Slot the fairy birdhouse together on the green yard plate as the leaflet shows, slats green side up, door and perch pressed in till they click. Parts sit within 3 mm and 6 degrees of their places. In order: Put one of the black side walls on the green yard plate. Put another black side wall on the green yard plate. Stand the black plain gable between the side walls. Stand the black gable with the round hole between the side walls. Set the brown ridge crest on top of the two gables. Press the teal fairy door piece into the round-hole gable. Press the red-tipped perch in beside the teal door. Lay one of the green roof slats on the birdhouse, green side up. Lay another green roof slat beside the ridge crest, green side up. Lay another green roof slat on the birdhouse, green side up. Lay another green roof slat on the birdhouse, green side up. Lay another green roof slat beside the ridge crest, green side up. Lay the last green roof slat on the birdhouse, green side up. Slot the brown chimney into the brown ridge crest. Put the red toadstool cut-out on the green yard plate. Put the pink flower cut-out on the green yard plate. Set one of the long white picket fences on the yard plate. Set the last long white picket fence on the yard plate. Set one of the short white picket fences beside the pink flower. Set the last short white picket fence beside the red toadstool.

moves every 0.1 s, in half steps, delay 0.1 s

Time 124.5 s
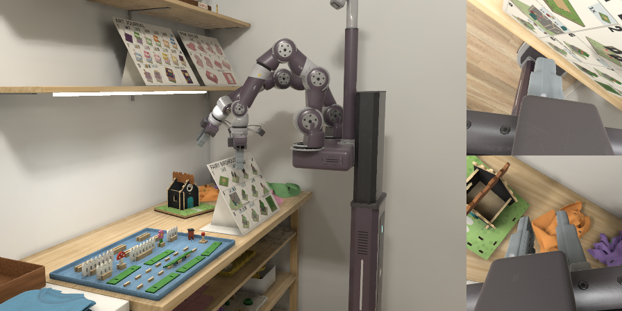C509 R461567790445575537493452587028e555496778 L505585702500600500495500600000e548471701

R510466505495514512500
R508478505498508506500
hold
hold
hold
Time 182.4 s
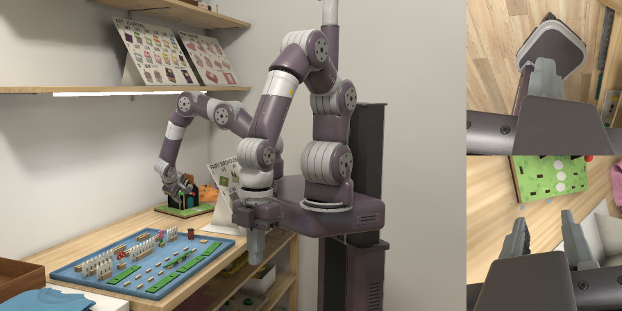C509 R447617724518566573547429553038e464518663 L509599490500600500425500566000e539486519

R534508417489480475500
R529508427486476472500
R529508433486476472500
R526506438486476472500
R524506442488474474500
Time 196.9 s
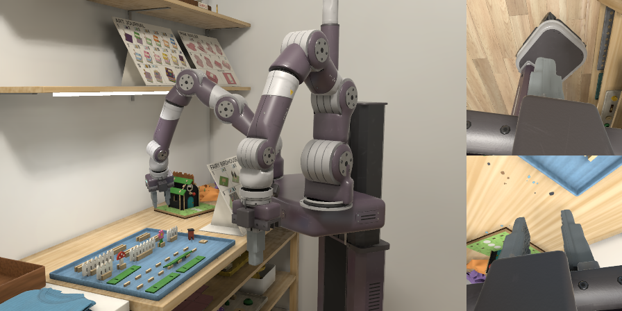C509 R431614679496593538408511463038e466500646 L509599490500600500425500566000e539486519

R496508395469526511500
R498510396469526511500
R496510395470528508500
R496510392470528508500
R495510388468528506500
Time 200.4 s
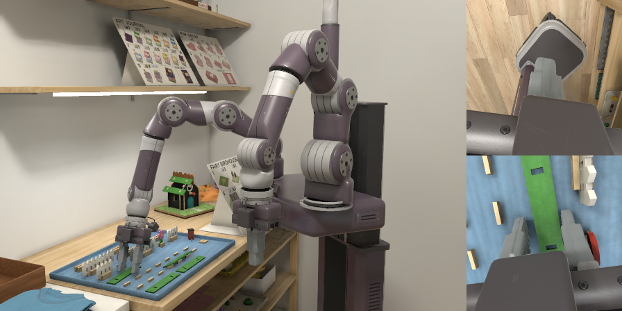C509 R419642586487594468407499536030e453523610 L509599489500600500425500566000e540486519

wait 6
R500500503
hold
hold
hold
R503494500
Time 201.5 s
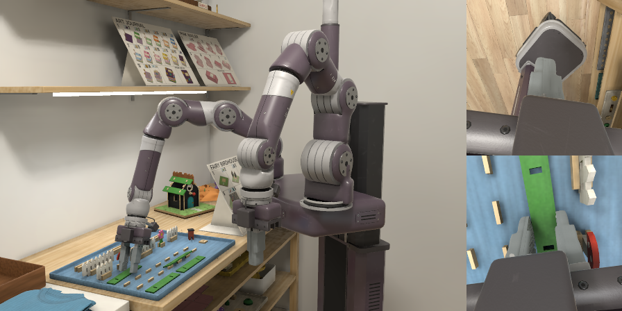C509 R419642586487594468407499537027e453523610 L509599489500600500425500566000e540486519

R503490500
R501484502
R503476503
R508462512502502499500
R515452527503506497500
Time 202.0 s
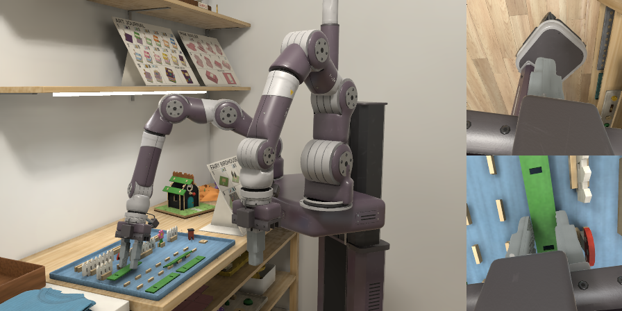C509 R419638586487594468407499537027e454521611 L509599489500600500425500566000e540486519

R526444552508512493500
R539442572509518489500
R543444587512522487500
R543448595515524487500
R538458605518528487500
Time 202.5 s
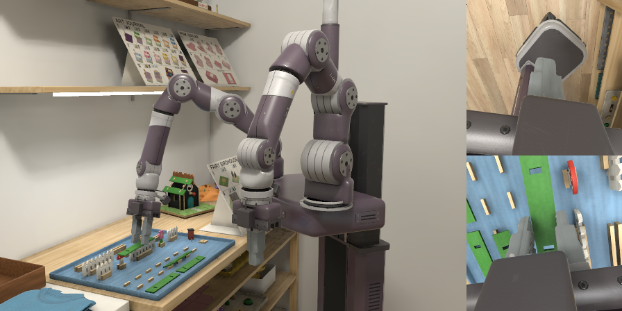C509 R428622605490597478414502552027e462502620 L509599490500600500425500566000e539486519

R534468613518532487500
R530478614519532489500
R526482612521534487500
R522488611522534489500
R519490611523534490500
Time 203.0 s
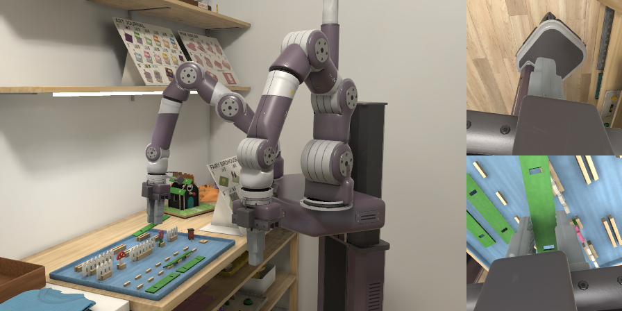C509 R434616634496600496433500574027e467496633 L509599490500600500425500566000e539486519

R518492606523534493500
R515492603524534495500
R512494603523534496500
R512494603524534498500
R511496601526534499500
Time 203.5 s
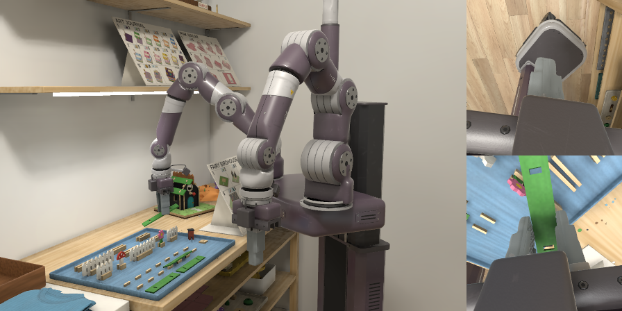C509 R437615658501599512455489589027e468496640 L509599490500600500425500566000e539486519

R513496600526534499500
R510496600525534502500
R508496601525532502500
R508496601527532503500
R508494601525532505500
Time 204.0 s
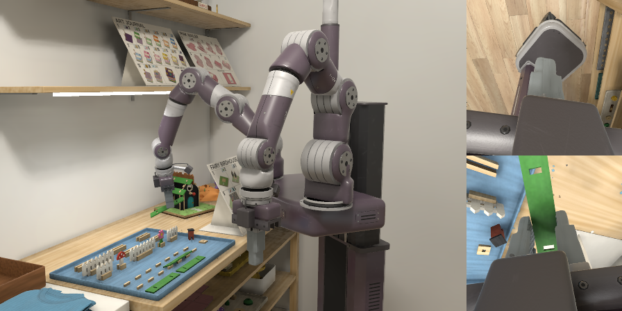C509 R440614687508594533486468594027e468501652 L509599490500600500425500566000e539486519

R505492601526530506500
R507492603528530508500
R507492605528530508500
R505492607528530511500
R502490612529528512500
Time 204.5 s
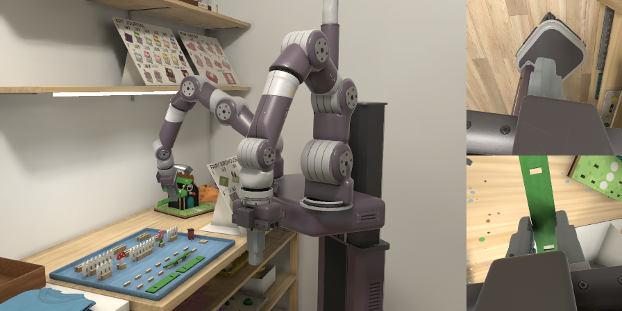C509 R441613714513586550513449585027e468508662 L509599490500600500425500566000e539486519

R500488613529526512500
R496486617527526513500
R491486618527524513500
R486484615525522513500
R483482615525520513500
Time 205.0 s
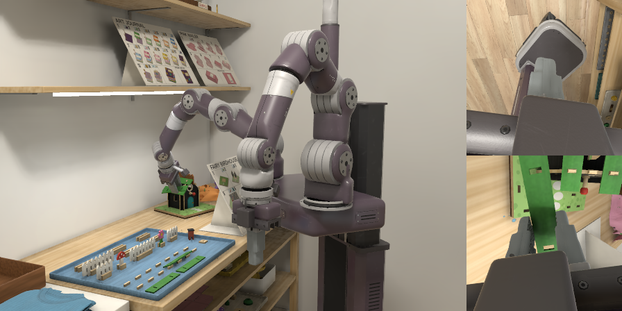C509 R440611741517576563535435568027e468517671 L509599490500600500425500566000e539486519

R484486607522516513500
R487490596519512510500
R499500575514508507500
R508512552
R509510526504500502500
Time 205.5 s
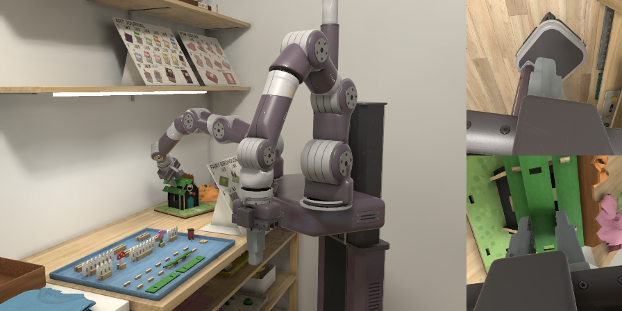C509 R437610766520568571548430553027e468537681 L509599490500600500425500566000e539486519

hold
hold
hold
R502498499
hold
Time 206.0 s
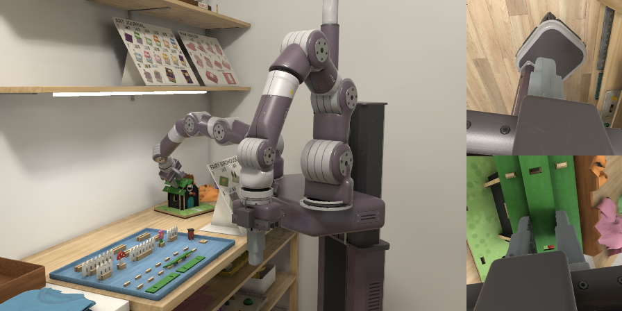C509 R437610767520567572548430552027e469538682 L509599490500600500425500566000e539486519

R500498500501498502500
R500500503504496502500
R501502504504494502500
R504504505501496502500
R505504503
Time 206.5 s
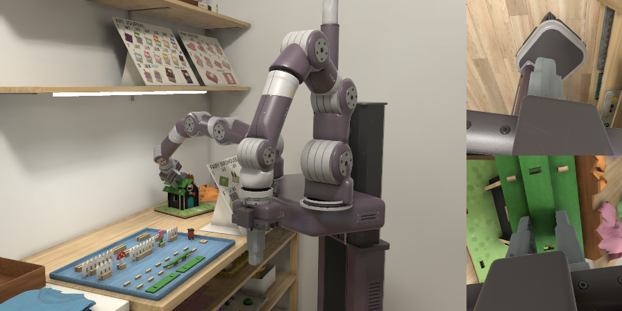C509 R437611768517566573548429552027e469538682 L509599490500600500425500566000e539486519

R505504503
R504504502
R504502502
hold
R506500500
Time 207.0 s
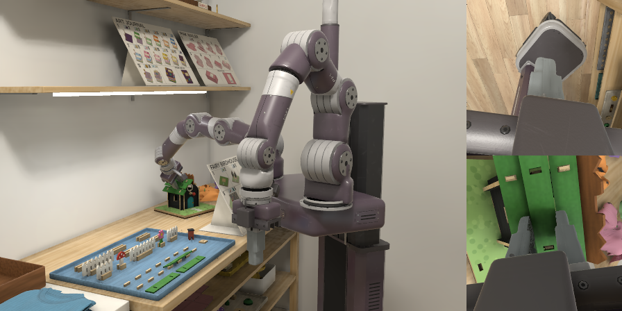C509 R438612769517566573548430553027e469539683 L509599490500600500425500566000e539486519

hold
hold
hold
hold
R502498499500500500510
R502498499500500500505
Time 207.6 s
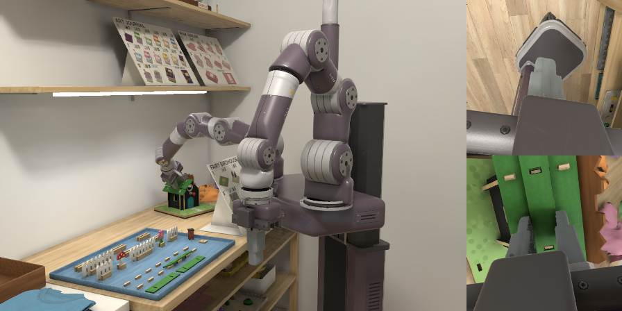C509 R438613769517566573548430553027e469539683 L509599490500600500425500566000e539486519

hold
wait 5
R503498497
hold
hold
hold
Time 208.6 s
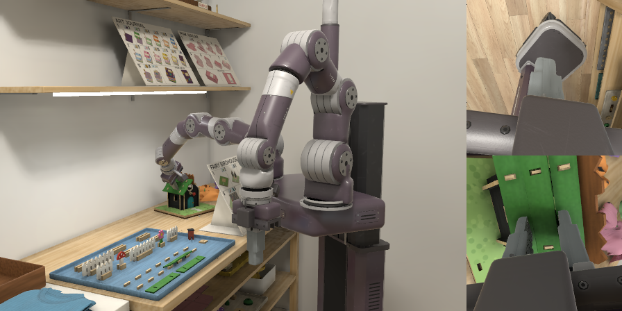C509 R438613768517566573547429553032e469539683 L509599490500600500425500566000e539486519

hold
R498490494
R492484491500500500468
R487484500
R485490513
R484494522
R484494522
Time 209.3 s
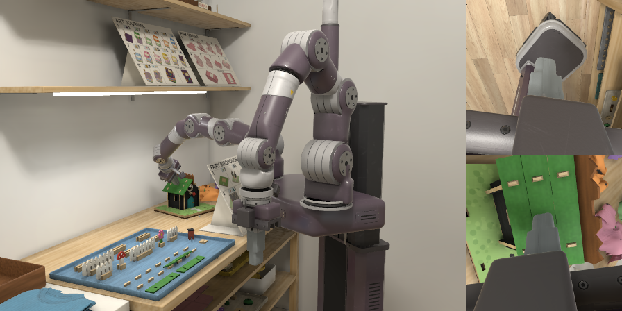C509 R436611769517566573547429553000e469541682 L509599490500600500425500566000e539486519

R492496515
R500498506
R505500503
R505502503
R505504503
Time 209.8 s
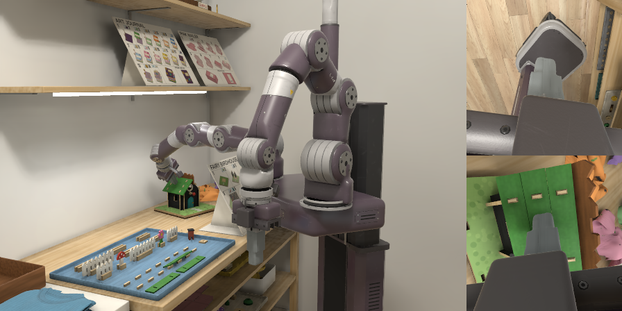C509 R434611773517566573547429553000e469549683 L509599490500600500425500566000e539486519

R504504502
hold
hold
hold
R502494496
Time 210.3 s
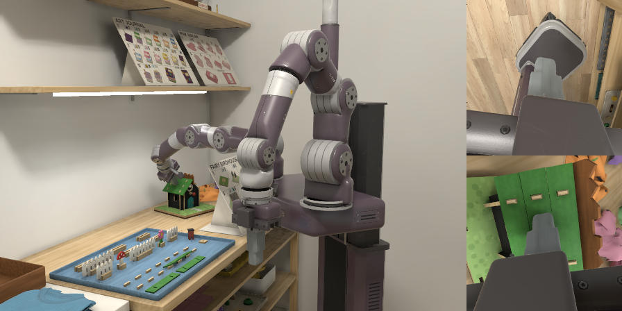C509 R434612773517566573547429553000e469549683 L509599490500600500425500566000e539486519

hold
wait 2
R502496499
hold
R500496494
R499486477
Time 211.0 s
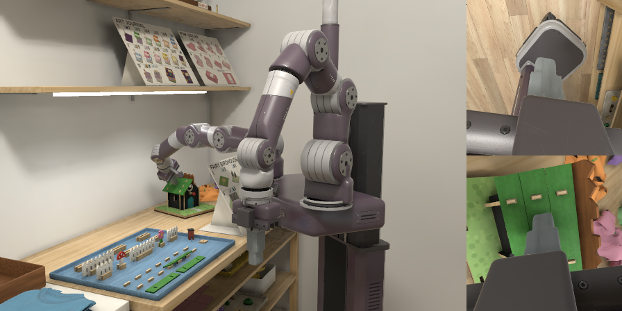C509 R434611773517566573547429553000e469549683 L509599490500600500425500566000e539486519

R496476456500502503500
R498478428500506506500
R504490404498508510500
R509500389496510511500
R511506387495512512538
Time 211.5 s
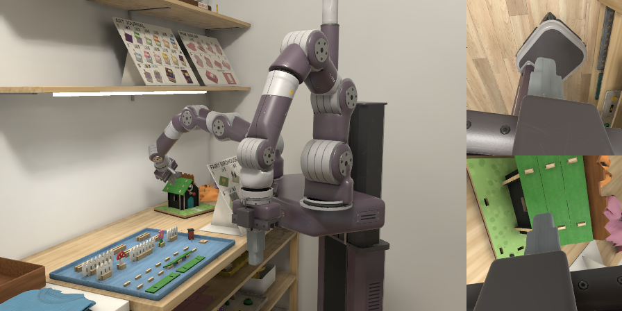C509 R433608754516567572554433551000e466528675 L509599490500600500425500566000e539486519

R512510386496516514500
R512512386495516515500
R512512386495518515500
R512510386495518515500
R512510386493518517500
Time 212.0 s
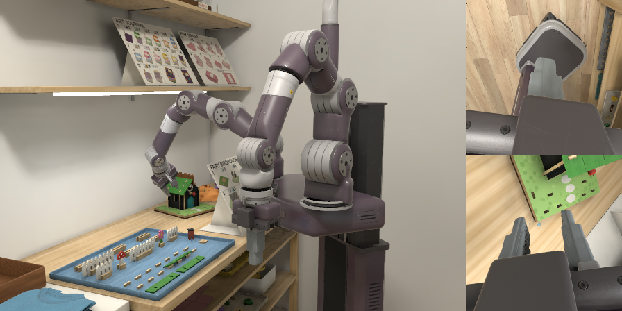C509 R436612724516572568569443544038e464516662 L509599490500600500425500566000e539486519

R512512386493520517500
R511512385493522517500
R511512385493522517500
R511512387493522517500
R512512386493522517500
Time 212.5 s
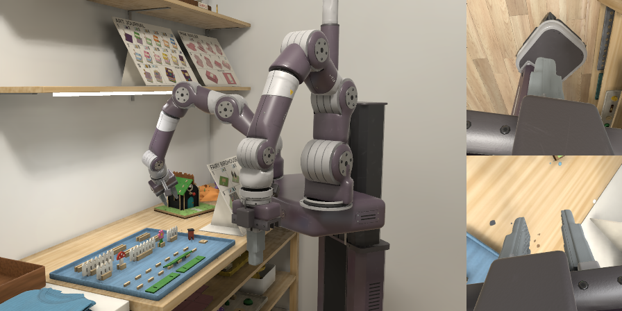C509 R438615698516577562583455535038e462511650 L509599490500600500425500566000e539486519

R512512386493524517500
R510512386493524517500
R510512386492524518500e490488440 Le501500502
R511512385492524518500
R512514386493526517500
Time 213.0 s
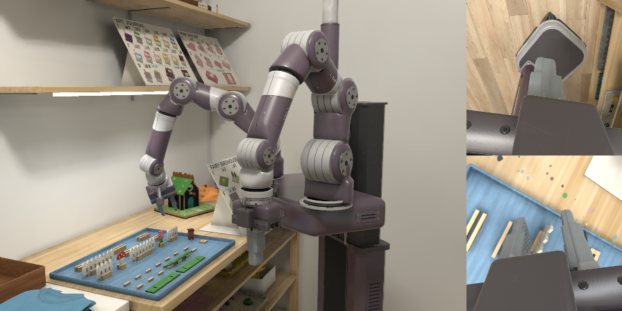C509 R440618668515583554594471519038e461508634 L509599490500600500425500566000e540486519

R511514387493526517500
R510512386492526515500
R511512387493524514500
R511512387493524514500
R511512385492524512500
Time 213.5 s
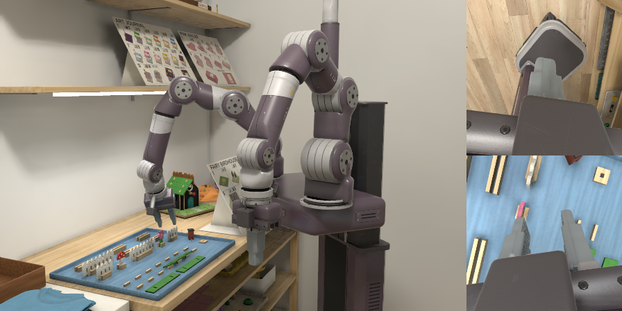C509 R442621639514587548599484498038e461507617 L509599490500600500425500566000e540486519

R510512386492524512500
R508512387492524512500
R510514386492524512500
R508514384492522509500
R510512386492520509500
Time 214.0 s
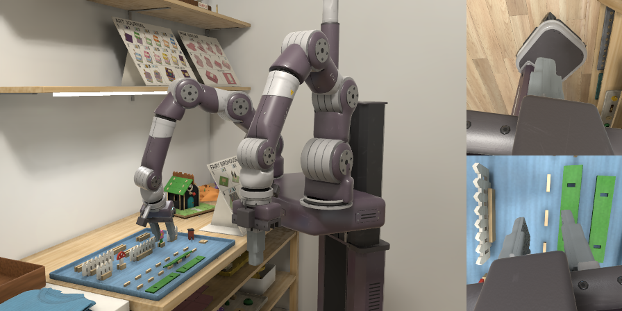C509 R445625606514591539597495477038e465510597 L509599489500600500425500566000e540486519

R508512387494520508500
R508512387494520508500
R509514389492518507500
R509514397492514507500
R508516411495512504500
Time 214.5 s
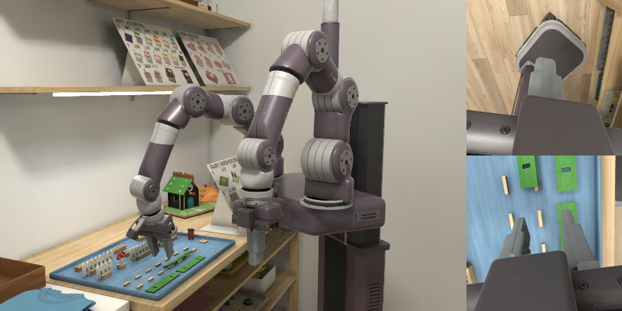C509 R447628578513593534592501462038e469516582 L509599489500600500425500566000e540486519

R507524438497510503500
R507530462
R504522483496502501500
hold
hold
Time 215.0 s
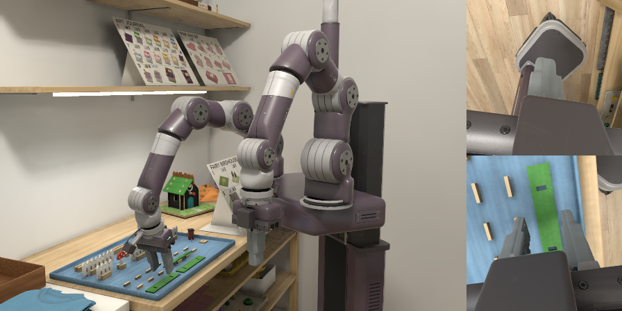C509 R448634568514594531591501458038e470522577 L509599489500600500425500566000e540486519

hold
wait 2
R500500503
L501498502
hold
R500498503
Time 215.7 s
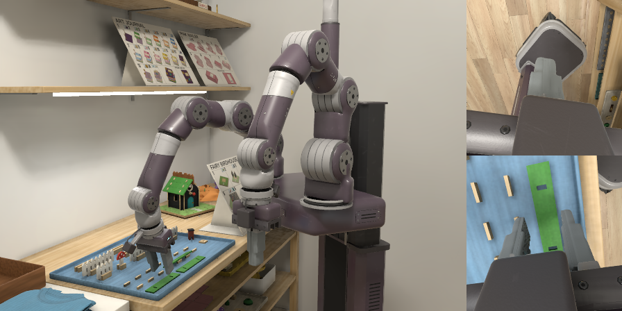C509 R448634568514594531591501458038e470522577 L509599489500600500425500566000e540486519

hold
R503500503 Le507510508
R505506503
R508512506
R505510506499500498500
R504514507
R502518506
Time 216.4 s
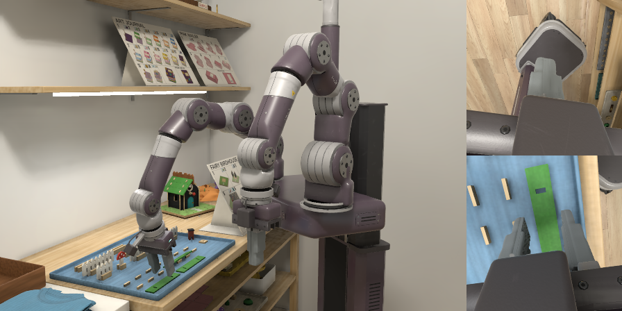C509 R449636569514594531591500458038e469524577 L509599489500600500425500566000e541487520

R502522506
R502520506
R502516506
R504510505
R503506503
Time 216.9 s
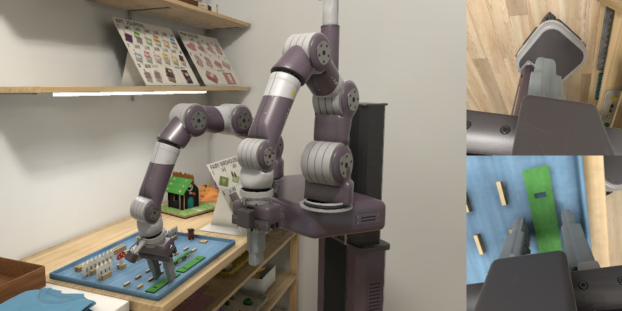C509 R449641570514594531591500458038e468528577 L509599489500600500425500566000e541487520

R501502502
hold
R501500502500500500462
hold
R501500502
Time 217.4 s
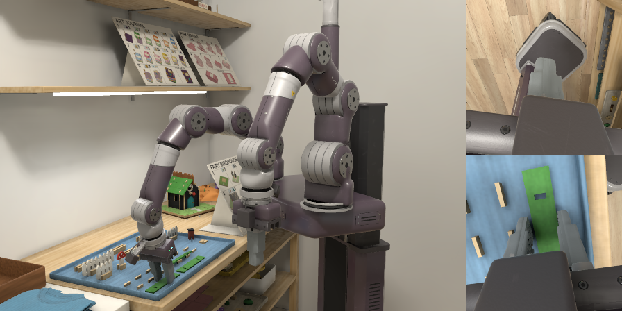C509 R449642570514594531591500458027e468528577 L509599489500600500425500566000e541487520

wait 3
R501496502
R501490502
R501484502
R501476504
R502464514498498501500
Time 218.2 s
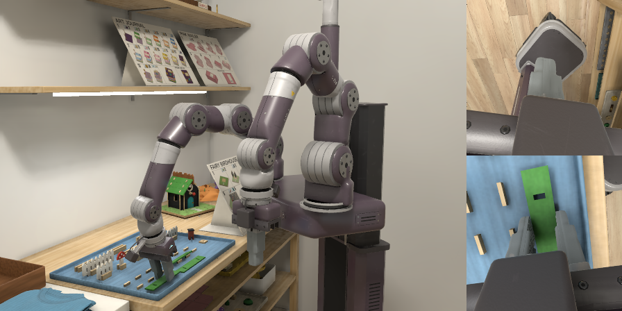C509 R449640570514594531591500458027e469527577 L509599489500600500425500566000e541487520

R499452527498494501500
R498444552496490501500
R498440574491484502500
R497440588490480504500
R495442595491478505500
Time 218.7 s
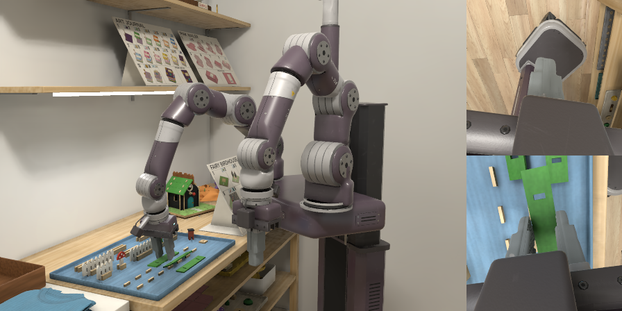C509 R449627582509596526594500466027e471513585 L509599489500600500425500566000e541487520

R494446597491474505500
R496450599490472506500
R495454602490470506500
R494456603489468509500
R493456602491468511500
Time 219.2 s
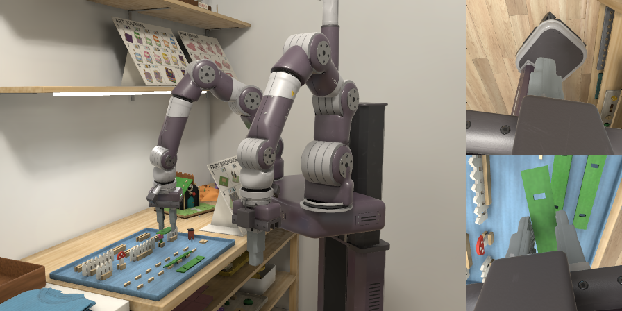C509 R446613610497599516600504493027e478494610 L509599489500600500425500566000e541487520

R494456603491466511500
R493458602491466511500
R493460602492468512500
R492462594493470514500
R492464589495472512500
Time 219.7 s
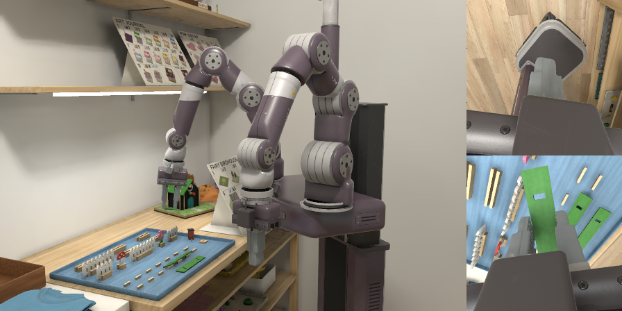C509 R445603633484599505597515519027e485485626 L509599489500600500425500566000e541487520

R492466589498472513500
R492464594496470514500
R493464602497470515500
R492466604497470515500
R491468609497472515500
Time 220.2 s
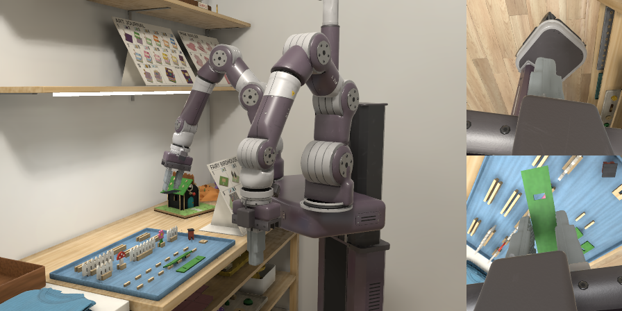C509 R442593661471596494585528545027e495483642 L509599489500600500425500566000e541487520

R491472609497474515500
R491476603499478514500
R492484597500482513500
R494490585501486510500
R495492568501490507500
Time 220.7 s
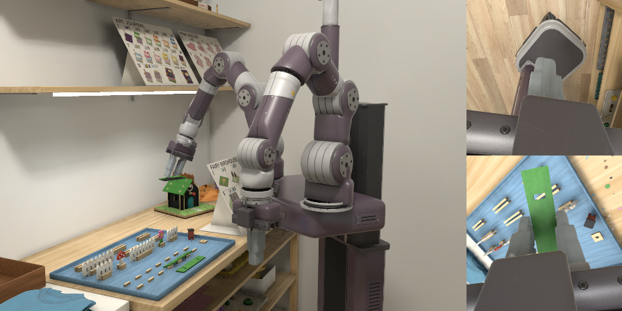C509 R441588684463592487572537558027e496487654 L509599490500600500425500566000e541487520

R497494542501494504500
R500498518
hold
hold
hold
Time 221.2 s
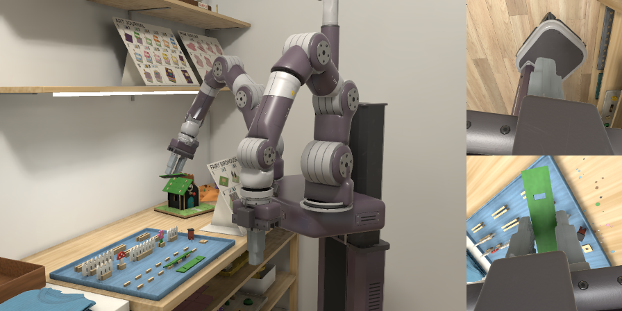C509 R440588692461591486569539561027e496490660 L509599490500600500425500566000e541487520

hold
hold
R500496497
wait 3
B498498500
B493493500
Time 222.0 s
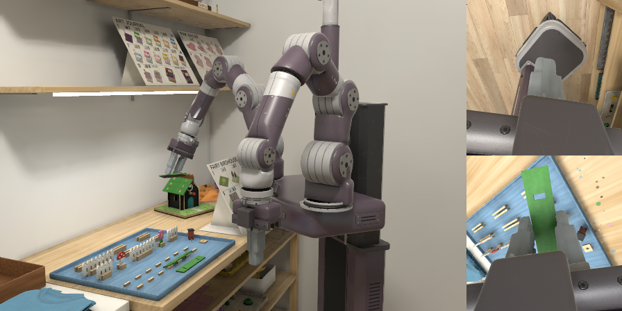C509 R440588692461591486569539561027e496489660 L509599490500600500425500566000e541487520

B486486500
R504500505 B479478499
B472471499
B466465499
B460459499
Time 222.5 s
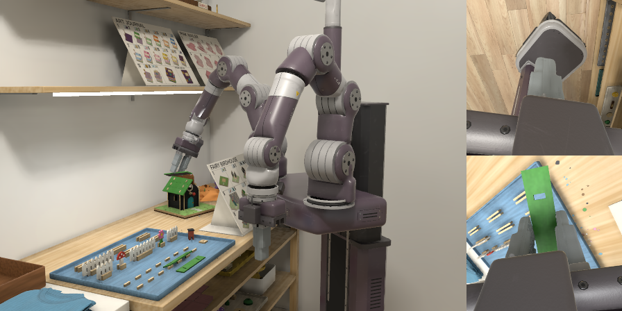C509 R446588705461591486569539561027e503489676 L515599503500600500425500566000e548487536

B456455499
B453452499
B451450498
B451449498
B451449499
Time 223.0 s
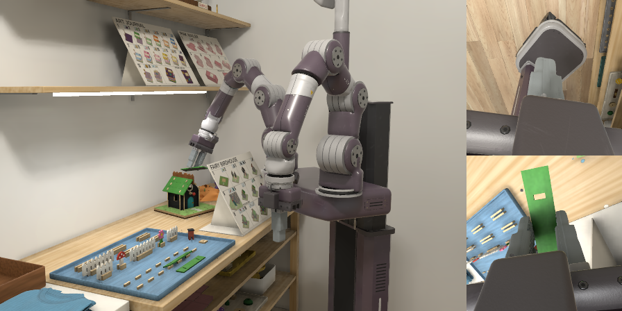C509 R461588737461591486569539561027e518489708 L528599534500600500425500566000e561487568

B454452499
B456455499
B460459499
B465465499
B472471499
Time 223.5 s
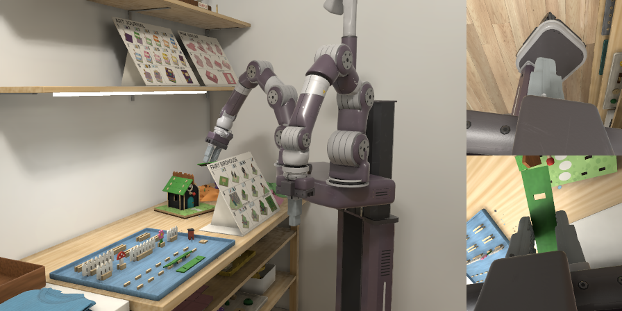C509 R474588765461591486569539560027e529489732 L541599562500600500425500566000e572487592

B478478499
B486485499
B493493500
hold
hold
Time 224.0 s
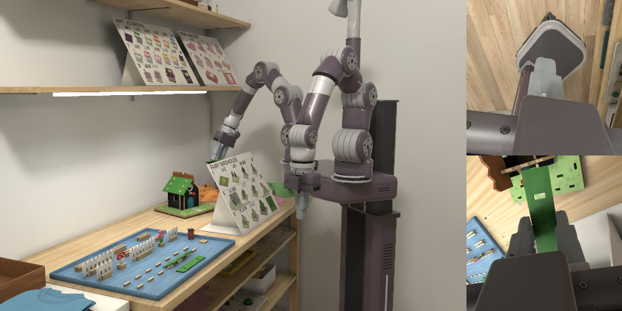C509 R480588779461591486570539560027e535489745 L547599576500600500425500567000e578487605

hold
hold
hold
hold
hold
